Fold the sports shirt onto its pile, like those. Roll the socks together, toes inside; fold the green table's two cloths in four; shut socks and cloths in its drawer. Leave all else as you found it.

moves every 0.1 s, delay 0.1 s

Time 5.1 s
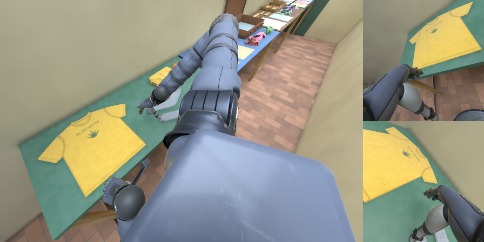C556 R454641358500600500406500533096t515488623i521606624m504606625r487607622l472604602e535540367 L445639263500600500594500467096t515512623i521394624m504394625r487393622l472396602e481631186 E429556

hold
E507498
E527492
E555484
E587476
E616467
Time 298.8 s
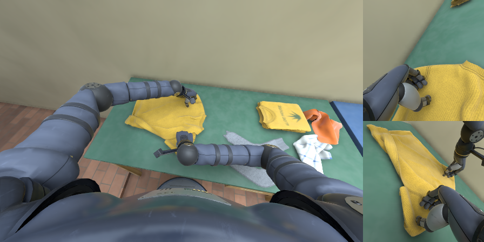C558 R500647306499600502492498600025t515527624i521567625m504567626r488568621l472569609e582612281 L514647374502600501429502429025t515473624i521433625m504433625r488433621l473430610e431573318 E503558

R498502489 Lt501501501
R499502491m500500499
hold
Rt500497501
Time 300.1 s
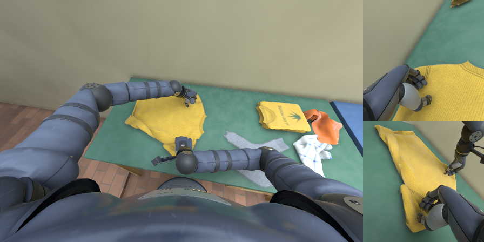C558 R499647299499600502492498600014t515535622i521562624m504565625r488561621l472563609e581613279 L514647374502600501429502429025t516473624i521433625m504433625r488433621l473430610e431573318 E503558

Rt500496501
L500502500
Rt500497501
Rm500501500
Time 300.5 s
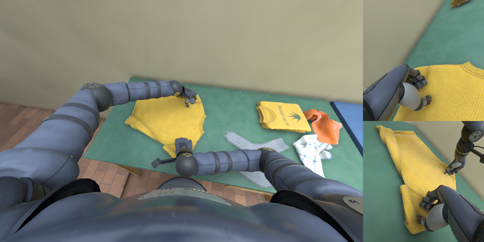C558 R499647298499600501492498600018t515531623i521564625m504565625r488560621l472562609e581614279 L514647374502600501429502429025t516473625i521433625m504433625r488433621l473430610e431573318 E503558

R500500500i500500501 L499501500t500502500m500499500r500499500
R501493501t500497501i500501501r500502500l500502500 L496494500
R503486501t500495501i500503501m500502501r500506500l500506500 L493487501t499503500i500499500m500498500r500498500l500499500
R503482502t500495501i500504500m500503501r500508500l500508500 L492481502e490486502
R504481502t500496500m500504500r500508500l500508500 L492480502i500498500m500498500r500498500l500498500
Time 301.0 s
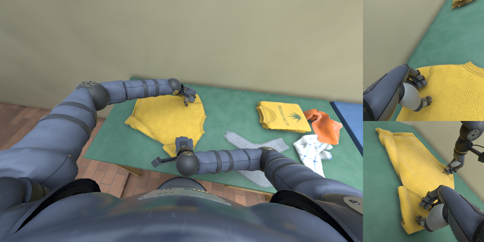C558 R500643298499600501492499600023t515528624i521566626m504566625r488564621l472566610e581613279 L513644374502600501429502429028t515476625i521433625m504432625r488432621l473430610e429571318 E503558

R504481502t500497500i500503500 L493480501t500500499
R505482505m500501500 L490482502500499500500
R511487521e510489510 L475488508500495500500
R518492537500501500500e521483511 L460493513499491500500
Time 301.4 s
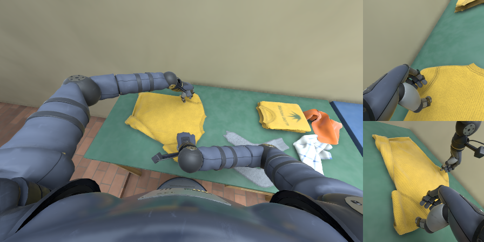C558 R501635300499600501492499600030t515525624i521569626m504569625r488570621l472572610e581612282 L508635376502600502430502428030t515476624i521431625m504431625r488430622l473428610e424566319 E503558

R522494545e525481508 L452497516499489500500
R522494546500501500500e524481507 L451497516500488500500
R523494545500501500500e521481506 L451496515500488501500
R523494545500501500500t500499500m500501500e518482506 L452495515500488501500
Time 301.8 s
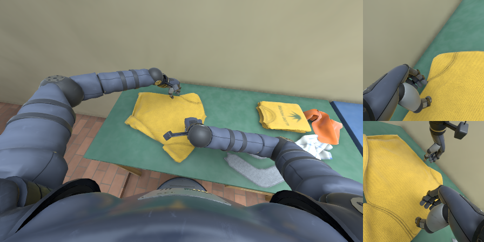C558 R511633319500600501493499600030t515524624i521569626m504569625r488570621l472572610e590604286 L488634382501600501443502418030t515476624i521431625m504430625r488430622l473428610e413564315 E503558

R523494545500502500500e516483505 L452496515500489500500
R522494546 L451497516500489500500
R522494546500501500500 L451496516500488500500
R522494545500501500500i500501500r500501500l500501500 L452496516500488500500
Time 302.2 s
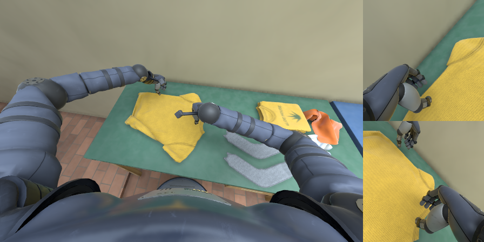C558 R520630339500600500495500600031t515524624i521569626m504570625r488570621l472572610e597597288 L467632389501600502458502409030t515476624i521431625m504430625r488430622l473428610e404562311 E503558

R522494545500501500500 L452496516500488500500e487495493
R520495544500501500500 L454497515500489500500e489494494
R510500541500502500500 L470501510500493500500
R498506538 L487507505
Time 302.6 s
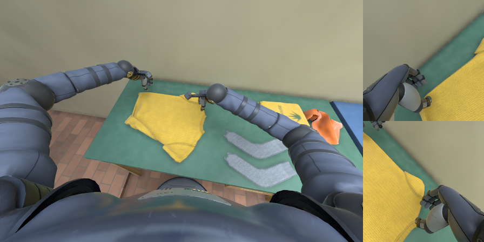C558 R529628358500600499497501600032t515524624i521570626m504570625r488571621l472573610e599592291 L447630395501600502473502404030t515476624i521431625m504430625r488430622l473428610e398560307 E503558

R492509536500501500500e479496516 L497510503
R491509536e478495516 L498510503
R491509536500501500500e475496516 L498509503
R491510536e473496515 L497509502
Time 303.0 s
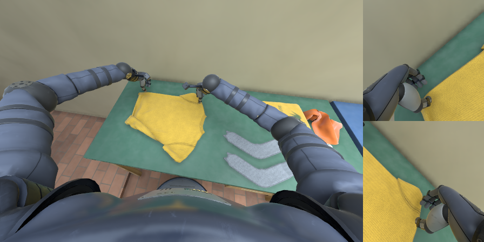C558 R526632374500600498498502600032t515524624i521570626m504570625r488571621l472573610e591590298 L445635396501600501474502403030t515476624i521431625m504430625r488430622l473428610e398562307 E503558

R491510536500501500500 L497509502
R491509535500501500500 L497509503
R491509535500501500500 L497509503
R491509534500501500500 L498508503
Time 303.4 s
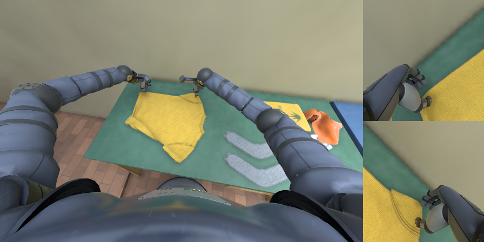C558 R523636389500600497499503600032t515524624i521570626m504570625r488571621l472573610e579587304 L444639398501600501474502403030t515476624i521431625m504430625r488430622l473428610e400564308 E503558

R494506521 L499506502
L499502500
hold
hold
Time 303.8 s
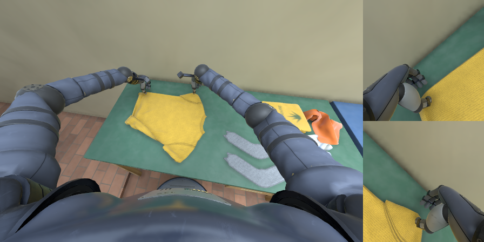C558 R521638396500600497500503600032t515524624i521570626m504570625r488571621l472573610e569585308 L444641398501600501474502403030t515476624i521431625m504430625r488430622l473428610e401565308 E503558

hold
hold
R499501500 L500500501
L500500501
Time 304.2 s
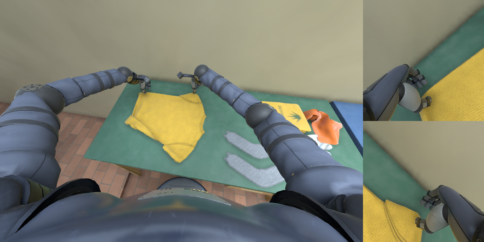C558 R521638396500600497500503600032t515524624i521570626m504570625r488571621l472573610e569585308 L444641398501600501474502403030t515476624i521431625m504430625r488430622l473428610e401565308 E503558

hold
hold
hold
R500505498 L500504499
R500510497t500499500m500501500 L500508499i500499500
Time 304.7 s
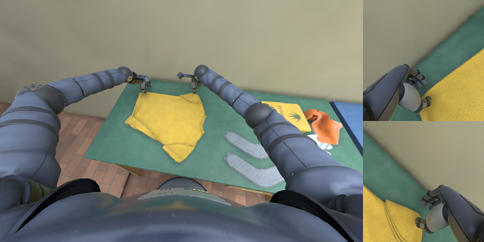C558 R520638396500600497500503600032t515524624i521570626m504570625r488571621l472573610e569585308 L444641398501600501474502403030t515476624i521431625m504430625r488430622l473428610e401565308 E503558

R500513496499500500500 L500509499
R499512497i500501500r500501500l500501500 L500509499t500501500m500499500r500499500l500499500
R499512497 L500510498
R499512497 L500509498
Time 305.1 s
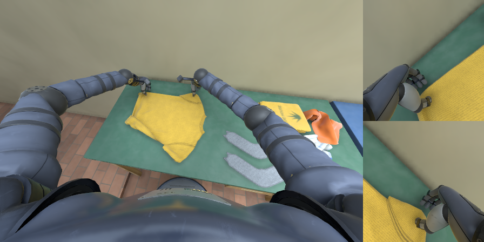C558 R520643395500600496500504600033t515523624i521571626m504571626r488571621l472573610e568587307 L443644398501600501474502403031t515476624i521430625m504430625r488430622l473428610e401567308 E503558

R500509497499500500500 L500506499
R500505499 L500504500
R500503500 L500503500
R500503500t500499500 L500503500
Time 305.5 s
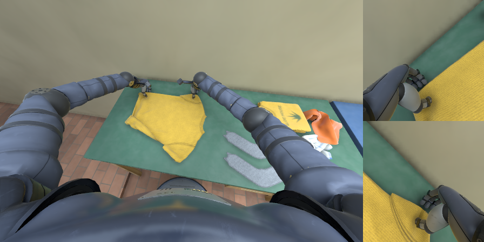C558 R520647394500600495500505600033t515523624i521571626m504571626r488572621l472574610e567588306 L443647398501600501474502403032t515477624i521430625m504430625r488429622l473427610e402569308 E503558

R500503500 Lt500500501
R500503500
hold
hold
Rt500501501i500498500m500498500r500497500l500498500 L500503500t501499500r500503500l500503500
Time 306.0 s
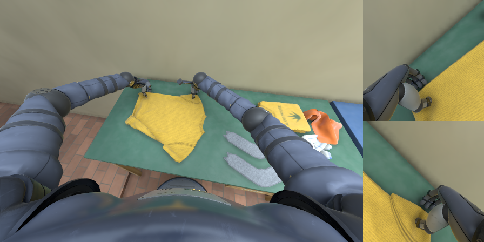C558 R520647394500600495500505600033t515523624i521571626m504571626r488572621l472574610e567589307 L443647398501600502474502403032t515477625i521430625m504430625r488429622l473427610e402569308 E503558

Rt500504499i500496499m500498499r500493500l500493500 Lt501493499i500503500m500501500r500506500l500506500
Rt501512498i500492499m500496499r500493500 Lt500498500i500502500m500502500r500502500l500502500
Rt500501500i500499500m500499500r500501500l501500500 Lt501492498i500503499r500504500l500503499
Rt500501501i500499501m500498501r500501500l501501500 Lt500498500i500502500m500503500r500501500l500500499
Rt500501500i500499500m500499500r500496500l500496500 Lt501495499i500502500m500501500r500504500l500503500
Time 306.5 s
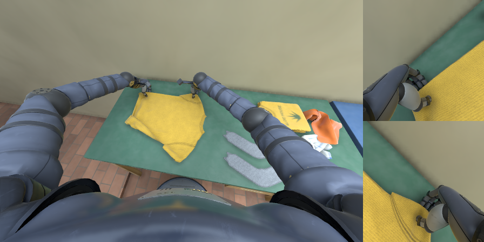C558 R520647394500600495500505600023t515529623i521565625m504568625r488566622l472568610e567589307 L443647398501600501474502403027t515474624i521432625m504431625r488433622l473431610e402569308 E503558

Rt500499501i500499500m500498500r500499500l500499500 Lt501489497i500506499m500502499
Lt502480494i500510497m500504498l500503500
Rt500501501i500499500m500497500r499500500l500500499 Li500510497m500505498r500502500
Rt500506498i500496499m500498499r500494500l500495500 Ll500502500
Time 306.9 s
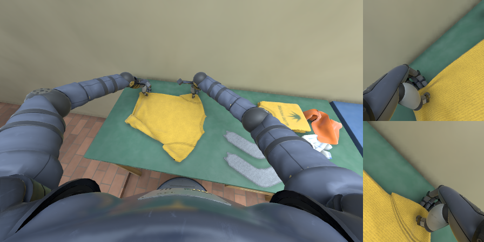C558 R520647394500600495500505600023t515528624i521566625m504567625r488566622l472568610e567588307 L443648398501600501474502403012t516463621i521438624m504434624r488437622l472434609e402569308 E503558

Rt501515496i499491498m500496499l500494500 Lt500494498i499505499m500503500r500502500l500502500
Rt502519494i499489497m500495498r501495500l500495500 Lr500502500l500502500
Lt501494498m500502500r500502500l500502500
Rt501511496i500494498m500496499r500498500l500498500 Lt501492498i500507499m500503500r500503500l500503500
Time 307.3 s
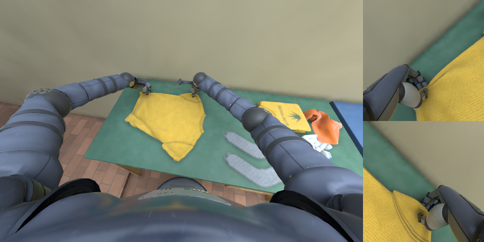C558 R520647394500600495500505600007t516539622i520558624m504562624r488560622l472562609e567589307 L443648398501600501474502403002t516457620i520441624m504438623r488439622l472437609e402569308 E503558

Ri500494498r500498500l500498500
Rt501510497i500493498m500498500 Lt501492497i500508498m500503500r500502500l500502500
Rm500498500r500498500l500498500 Lt501490496i500509497m500503499r500503500l500503500
Rt501510496i500492498m500498500r500498500 Lm500503499
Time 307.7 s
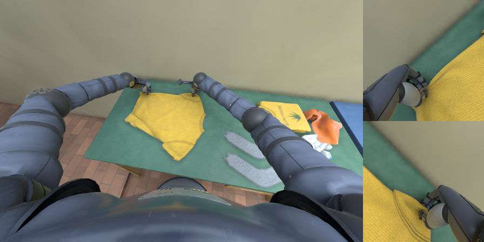C558 R520647394500600495500505600002t516542621i521558624m504559623r488558622l472560609e567589307 L443648398501600502474502403000t516456621i521441625m504441624r488441622l472440609e402569308 E503558

Rt501511496i500491498m500497500r500498500l500498500
Rm500497499r500498500 Li499509497m500503500
Rt501512496i499491497m500497499r500498500l500498500 Lt501489496i499510497r500501500l500501500
Rt501513495i499490496m500496499r500498500l500498500
Rr500498500 Lm501503499r500502500l500501500
Ri499489496l500498500 Lt501488495i500511496m501504499l500502500
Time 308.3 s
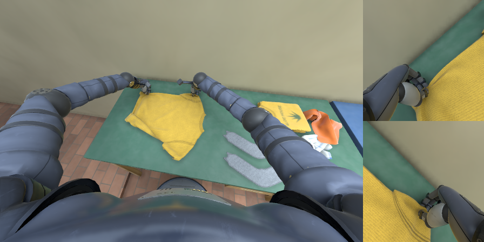C558 R520647394500600495500505600000t516542622i521557625m504557624r488554622l472556609e567589307 L443648398501600502474502403000t516456621i521441625m504442624r488444622l472443609e402569308 E503558

Lr500502500
Rt502514495r500499500
hold
R500500500 L500500500t501487495
R501493499t502514494i500488496m501496498r500499500l501499500 L501494500i499512496
R501484498 L501488499
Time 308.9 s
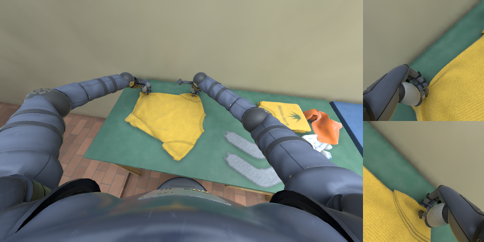C558 R520647394500600495500505600000t515543622i520558625m504557624r488553622l472555609e567589307 L443648398501600502474502403000t517456622i521442625m505443624r488446622l472445609e402569308 E503558

R499480495e511493502 L499486497m500504498r500501500l500501500
R498481492m500496499 L499486495t501487494
R498483489 L498488494
R498484488 L499490493
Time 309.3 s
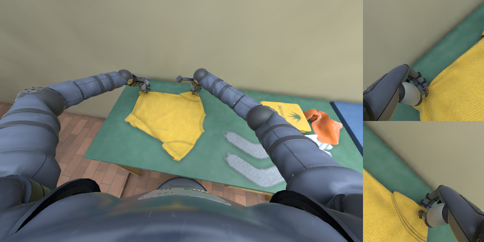C558 R520640392500600496500504600000t516543622i521557625m504557624r488552622l473554609e571587307 L443642397501600502474502403000t517456622i521442625m504443624r488447622l472445609e399566307 E503558

R498487486t501515494i499487495m500496498r500499500 L499491491
R498488484l500499500 L499491490
R497489482 L498492489e490491494
R496490480 L498493488
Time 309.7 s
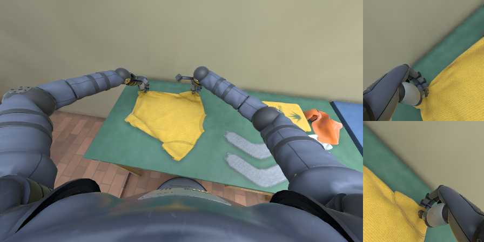C558 R519634386500600496500504600000t516543622i521557625m504556624r488551622l473554609e576587306 L443638393501600502474502403000t517456622i521442625m504443624r488447622l472446609e395564304 E503558

R496493478m500496499 L498494487
R496494478 L497495487
R496495477 L497496486
R496496476m501495498 L498497486
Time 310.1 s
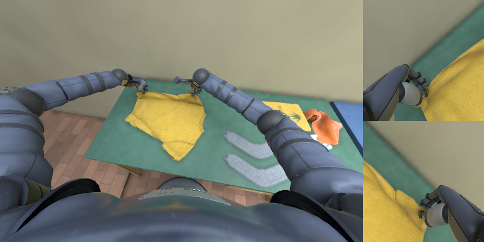C558 R517631377500600496500504600000t516543622i521557625m504556625r488551622l473553609e580589303 L442636388501600502474502403000t517456622i521442625m504443624r488447622l472446609e391562301 E503558

R496498476 L498498486
R495499477 L498499486
R495501477e507503496 L497500486
R496502477 L497501486
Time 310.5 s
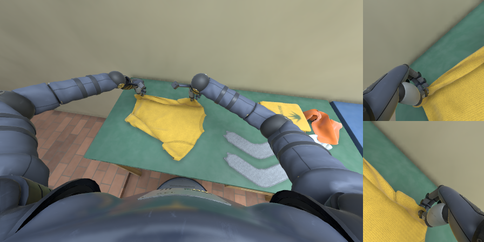C558 R515629367500600496500504600000t516543622i521557625m505556625r488551622l473553609e583591301 L441635382501600502474502403000t517456622i521442625m504443624r488447622l472446609e387561297 E503558

R496503479 L498503487
R496505480 L498504487
R497507481 L498505488
R498509482 L498506490
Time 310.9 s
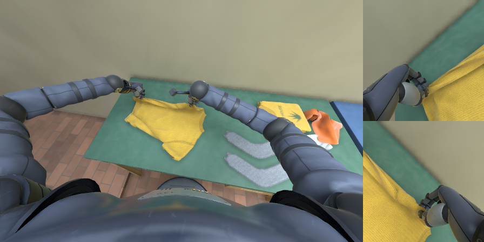C558 R513630358500600496500504600000t516543622i521557625m505556625r488551622l473553609e585593299 L440636376501600502474502403000t517456622i521442625m504443624r488447622l472446609e383561294 E503558

R497510485 L499507491
R497512487 L499508492
R498513489 L499509493
R499515491 L499510495
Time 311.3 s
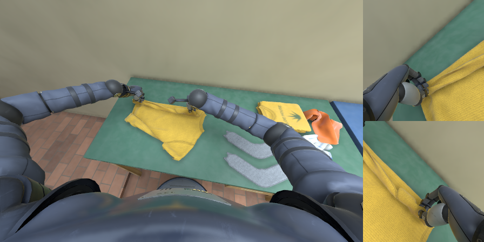C558 R512635351500600496500504600000t516543622i521557625m505556625r488551622l473553609e586596296 L439639372501600502474502403000t517456622i521442625m504443624r488447622l472446609e382563291 E503558

R499518494 L499513497e502501502
R499520496 L500514498e503502503
R499513498 L500509499e502502502
R500504500 Le500503499
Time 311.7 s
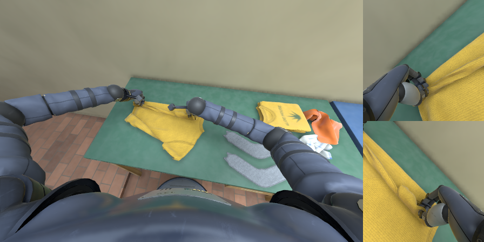C558 R512642348500600495500505600000t516543622i521557625m505556625r488551622l473553609e586600293 L439644371501600502474502403000t517456622i521442625m504443624r488447622l472446609e382564292 E503558

hold
hold
hold
hold
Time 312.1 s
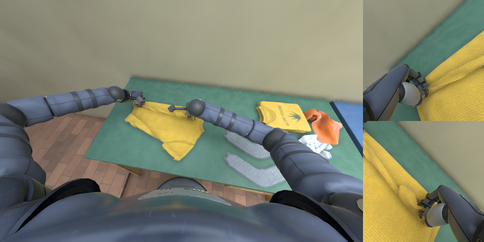C558 R512643348500600495500505600000t516543622i521557625m505556625r488551622l473553609e586600293 L439645370501600502474502403000t517456622i521442625m504443624r488447622l472446609e382564291 E503558

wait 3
Rt501513494i499488496m500496498 L500500499t501488495
R500499499t500504498i499495498m500500499r500504500l499504500 L500499498t500498499i499505498m499500500r500496500l500496500
R500499497t500492501i499503499m499505500r500508500l500508500 L500499498t499509502i500498500m500496501r500491500l500493500
R500499497t499491502i499504500r500508500 L500499498t498512502i500497500m500495501l500492500
R500499497t500483502i500511500m499511501r500509500l500510500 L500499497t499518502i500490500m500490501r500491500l500490500
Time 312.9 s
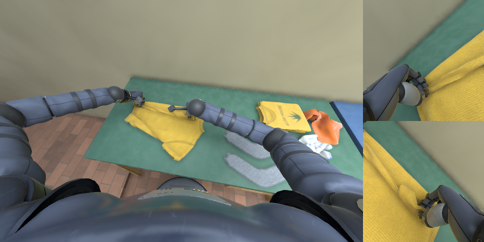C558 R512643348500600495500505600001t515541623i521557625m504557624r488554622l472556609e586600292 L438644370501600502474502403001t516458622i521442625m504442624r488444622l472442609e382564291 E503558

R499499497t500488502m500508501r500510500l500508500 L499500497t499513501i500492500m500493500r500493500l500491500
R499499495t500493500i500506500l500508500 L499500495t500507500m500495500
R498500493t500499500 L499499492t500501500i500499500r500497500
R499500491 L498499490
